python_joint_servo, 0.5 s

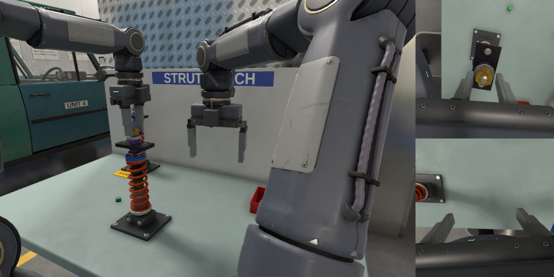R joints -17 30 23 82 -27 85 45, 445 -35 259, 0 0 -100, 0 -100 0, 110. L joints -20 18 -8 79 -17 88 101, 464 207 299, 0 0 -100, 100 -3 0, 38. Torso joints 410. Base. Camera -92 -199 455, 91 32 -27, 33 -95 -1
right.servo_j([-0.299, 0.528, 0.408, 1.423, -0.474, 1.475, 0.785])
right.gripper.move(0.110)
left.servo_j([-0.347, 0.316, -0.145, 1.374, -0.298, 1.531, 1.771])
left.gripper.move(0.038)
torso.move(0.410)
base.move(0.000, 0.000, 0.000)

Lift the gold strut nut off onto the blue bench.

left.servo_j([-0.232, 0.312, 0.010, 1.376, -0.343, 1.542, 0.689])
